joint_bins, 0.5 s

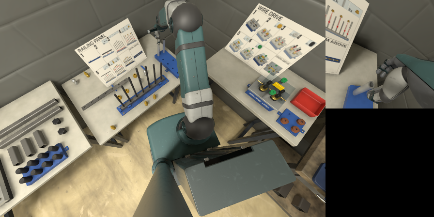R joints 4 49 76 18 0, 764 -30 181, 0 0 -100, 100 -6 0, 49, tips 15 15 125, 24 79 125, 6 79 125. Torso joints 648. Base. Camera -6 157 814, 35 -10 -93, -28 -96 0

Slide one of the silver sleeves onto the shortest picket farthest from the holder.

128 137 128 119 128 101 128 133 128 128 124 128 128 124 128 128 128 128 128
